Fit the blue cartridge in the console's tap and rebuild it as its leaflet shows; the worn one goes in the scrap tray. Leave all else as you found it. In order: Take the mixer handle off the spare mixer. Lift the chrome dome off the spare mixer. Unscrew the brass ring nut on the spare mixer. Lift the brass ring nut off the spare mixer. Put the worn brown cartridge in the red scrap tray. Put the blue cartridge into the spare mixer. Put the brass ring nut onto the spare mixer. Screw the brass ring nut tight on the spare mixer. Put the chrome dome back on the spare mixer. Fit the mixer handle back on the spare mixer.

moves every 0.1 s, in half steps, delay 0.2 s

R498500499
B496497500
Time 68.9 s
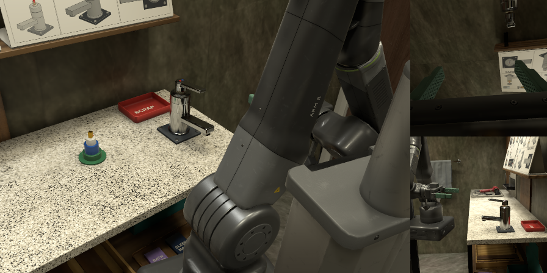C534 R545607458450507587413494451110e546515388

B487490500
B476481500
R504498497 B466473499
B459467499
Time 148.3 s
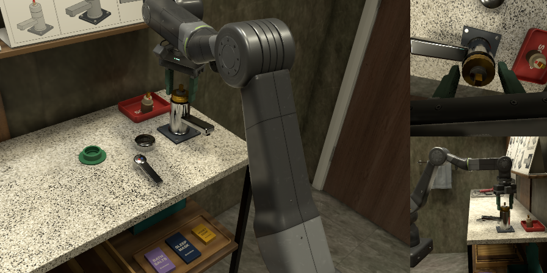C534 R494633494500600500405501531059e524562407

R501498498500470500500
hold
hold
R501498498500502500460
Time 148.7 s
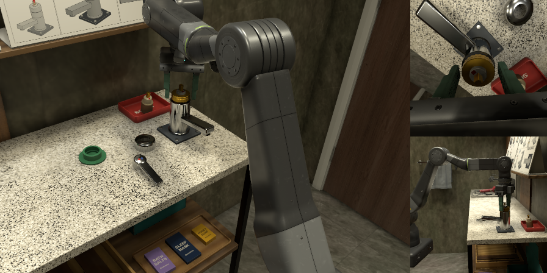C534 R494633494500600500400500497059e524562407

R501498498500500500460
R501500498500500500460
hold
R501498498500500500460
R500498500502500501490
R500498500502504501490
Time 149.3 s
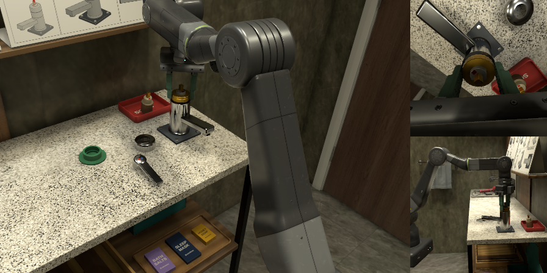C534 R494633494501600500400501497048e524562407

R500498500499540502490
R501498498499586502500
R501498498500608500500
R501498498500614500500
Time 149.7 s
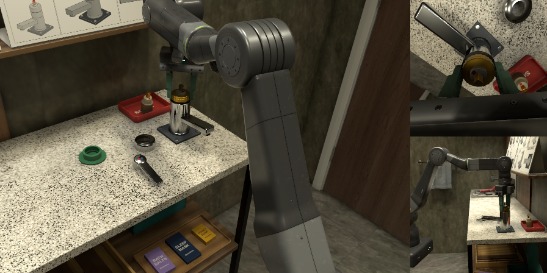C534 R494633494500600500402500519048e524562407

R501498498502616501500
R501498498500616500500
R501498498500614500500
R501498498500614500500
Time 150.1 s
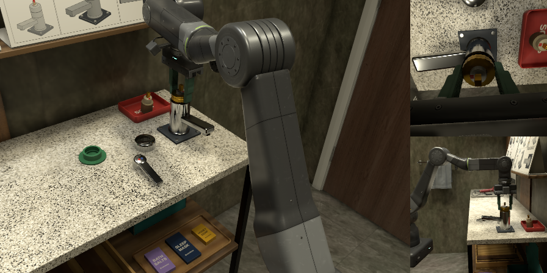C534 R494633494500600500451500587048e524562407

R501498498500614500500
R501498498500614500500
R501498498500616500500
R501498498500616500500
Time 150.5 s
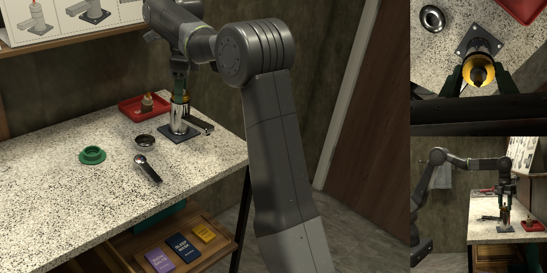C534 R494633494500600500535500594048e524562407

R501498498500614500500
R501498498500614500500
R501498498500616500500
R501498498500616500500
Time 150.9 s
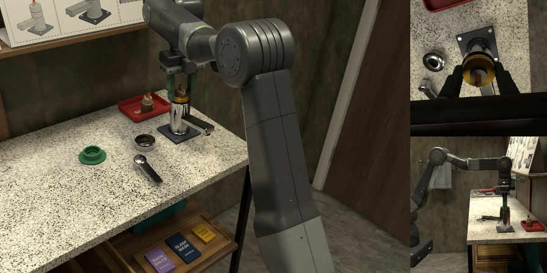C534 R494633494500600500594500533048e524562407

R499498497500614500500
R499498497500614500500
R499498497500614500500
R499498497500614500500
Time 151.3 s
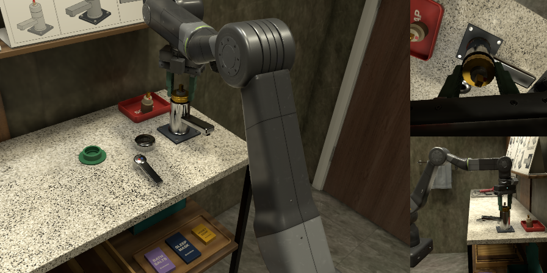C534 R494633494500600500585500448048e524562407

R499498497500616500500
R499498497500612500500
R499498497500576500500
hold
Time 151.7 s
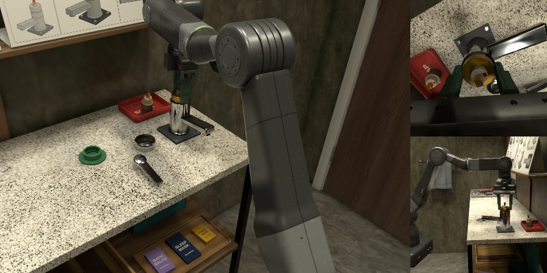C534 R494633494500600500515500401048e524562407

hold
R499498497499500502500
hold
R499498497500500500511
hold
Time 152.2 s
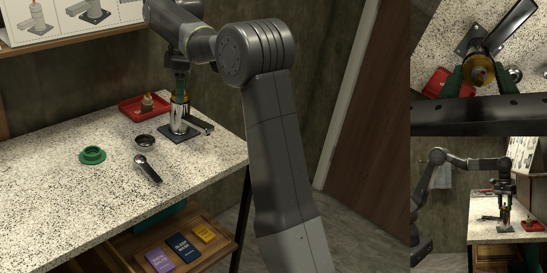C534 R494633494500600500492500400048e524562407

hold
hold
hold
hold
R503498499500496500500
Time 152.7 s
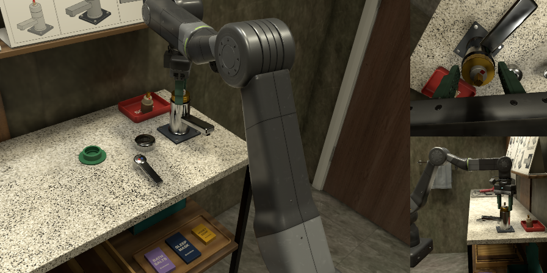C534 R493633494500600500492500400059e524562407

R501498498502460501500
R501500498502414501500
R501498498500392500500
R501498498500386500500
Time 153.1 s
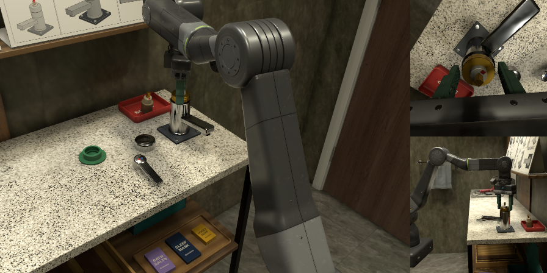C534 R494633494500600501514501401059e524562407

R501498498500386500500
R501498498500386500500
R501498498500386500500
R501498498500384500500
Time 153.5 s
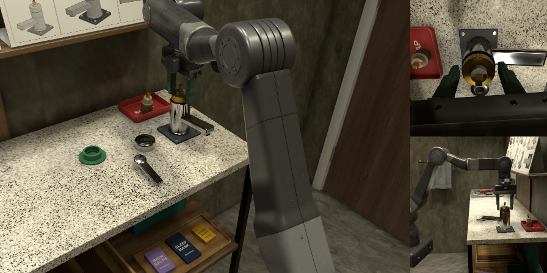C534 R494633494500600500584500446059e524562407

R501498498501384498500
R501500498501386498500
R501500498500386500500
R501498498500386500500
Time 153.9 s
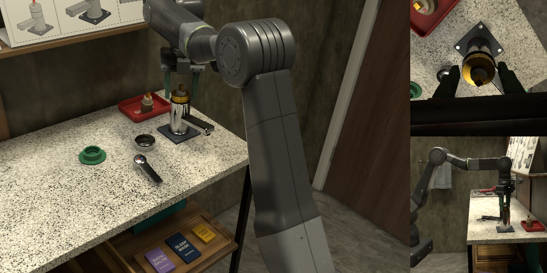C534 R494633494500600500595500531059e524562407

R501498498500386500500
R501498498500386500500
R500498500500386500500
R500498500502384501500
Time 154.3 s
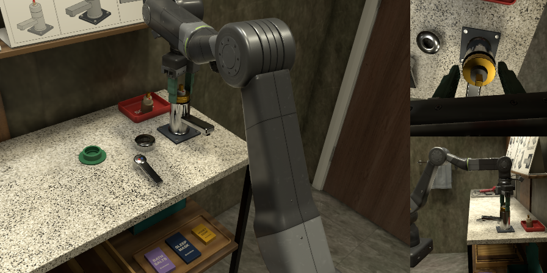C534 R494633494500600500538500593059e524562407

R501500498502384501500
R502500496500386500500
R501498498500386500500
R501498498500386500500
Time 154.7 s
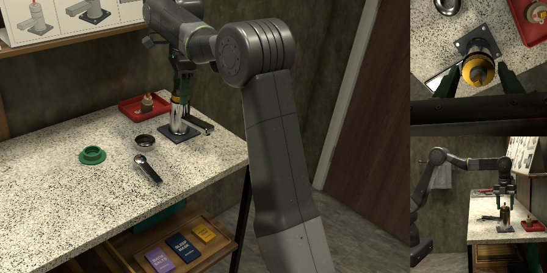C534 R494633494500600500452500588059e524562407

R501498498502386501500
R501498498502388501500
R501498498500424500500
R501498498500472500500
